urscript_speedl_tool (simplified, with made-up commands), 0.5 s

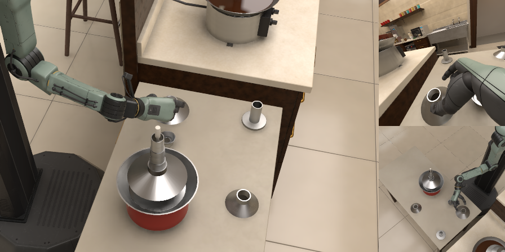R -11 1375 1276, 19 64 74, 97 0 -25, 52, tips 19 7 149, 19 105 150, 8 53 89, -13 48 80. Camera 1464, 4 76 65, 100 -5 0

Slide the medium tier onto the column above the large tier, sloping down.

speedl(in_tool([-0.013, 0.000, 0.070, 0.00, 0.00, 0.00]), a=5)
rq_move(167)
set_thumb([0.000, 0.016, 0.000])
set_index([0.000, -0.017, 0.000])
set_middle([0.000, 0.000, 0.000])
set_ring([0.000, 0.000, 0.000])
